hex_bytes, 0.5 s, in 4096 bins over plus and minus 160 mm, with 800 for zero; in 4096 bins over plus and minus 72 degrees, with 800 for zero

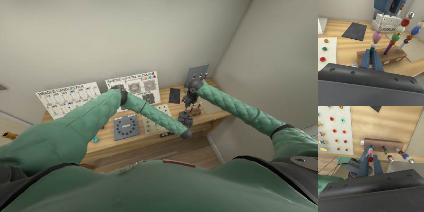R 216 670 457, 0 100 0, 83 0 56, 15. L 214 776 450, 16 33 93, 99 0 -17, 10. Base. Camera 847, 0 83 56, 100 0 0

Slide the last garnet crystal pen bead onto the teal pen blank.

8007FB845800800800E71800800800800800800FFF800800800
